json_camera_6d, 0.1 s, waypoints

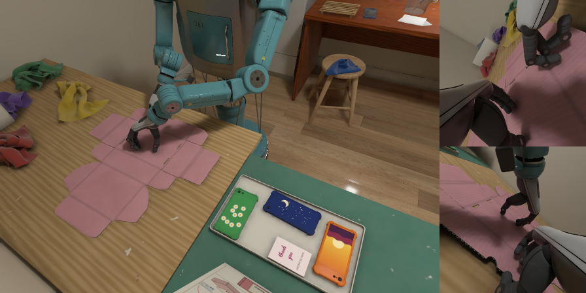R -222 -106 985, 0 73 68, -56 57 -61, 24, tips 19 20 106, 16 74 108, 6 44 74. L -255 1 886, -3 83 56, 99 12 -12, 48, tips 8 -16 123, 19 -79 125, 4 -79 125. Base. Camera 664, -6 -66 -75
{"right": {"position": [-0.222, -0.106, 0.985], "rotation": [0.831, 0.384, -0.403, -0.557, 0.567, -0.607], "gripper": 0.024, "thumb": [0.019, 0.020, 0.106], "index": [0.016, 0.074, 0.108], "middle": [0.006, 0.044, 0.074]}, "left": {"position": [-0.255, 0.001, 0.886], "rotation": [0.163, -0.551, 0.819, 0.986, 0.118, -0.117], "gripper": 0.048, "thumb": [0.008, -0.016, 0.123], "index": [0.019, -0.079, 0.125], "middle": [0.004, -0.079, 0.125]}, "base": [0.000, 0.000, 0.000]}

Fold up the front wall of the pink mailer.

{"right": {"position": [-0.226, -0.100, 0.981], "rotation": [0.825, 0.387, -0.412, -0.566, 0.563, -0.603], "gripper": 0.010, "thumb": [0.020, 0.025, 0.102], "index": [0.016, 0.074, 0.108], "middle": [0.006, 0.044, 0.074]}, "left": {"position": [-0.249, 0.014, 0.905], "rotation": [0.173, -0.574, 0.800, 0.985, 0.107, -0.136], "gripper": 0.048, "thumb": [0.015, -0.015, 0.124], "index": [0.021, -0.078, 0.126], "middle": [0.004, -0.079, 0.125]}, "base": [0.000, 0.000, 0.000]}
